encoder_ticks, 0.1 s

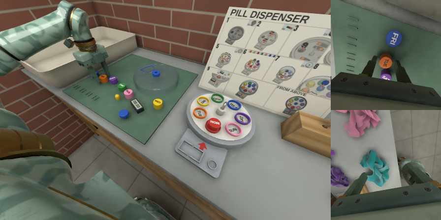R joints 43 139 -23 100 -80 110 -136, 360 -523 218, 0 0 -100, -100 -1 0, 110. L joints 131 88 -100 97 -131 125 -121, 468 534 35, 0 -1 -100, 100 6 0, 49. Torso joints 127. Base. Head 32 50. Camera 237 41 331, 54 34 -77, 53 -85 0
2543,3634,1789,3186,1138,3299,501,110,3538,3048,909,3154,554,3468,674,49,127,0,0,2048,2411,2617

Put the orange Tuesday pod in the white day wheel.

2543,3634,1789,3186,1138,3299,501,110,3536,3050,908,3157,557,3462,679,49,127,0,0,2048,2410,2618
